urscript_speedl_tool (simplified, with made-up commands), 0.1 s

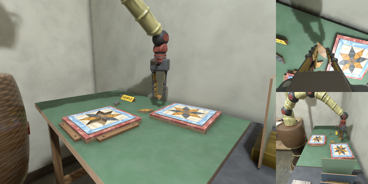R 113 164 753, 1 100 1, 89 0 -45, 31. Camera 1059, 0 20 98, 100 0 0

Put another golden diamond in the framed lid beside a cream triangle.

speedl(in_tool([-0.229, -0.093, -0.007, -0.03, -0.04, -0.34]), a=5)
rq_move(202)
